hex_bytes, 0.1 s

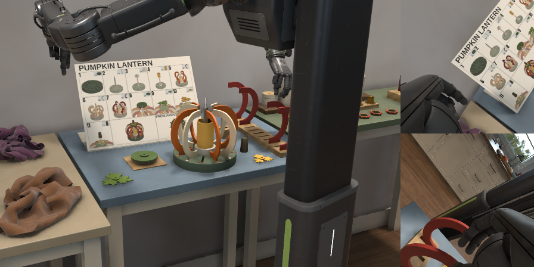R 269 481 1688, -19 98 -10, 44 0 -90, 19, tips 13 24 104, 20 55 105, 5 55 105, -8 34 55, -18 33 50. L -388 361 1507, 0 100 0, 10 0 -100, 45, tips 13 0 104, 13 -79 105, 6 -37 62, -8 -34 55, -18 -32 50. Base. Camera 1472, 0 35 94, 100 -1 0

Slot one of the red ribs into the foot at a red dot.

7FB7FE801800800800C4F8008008008008008008008008008008008008008008007FC7FE8038008008006EF800800800800800800800800800800800800800800800800800800
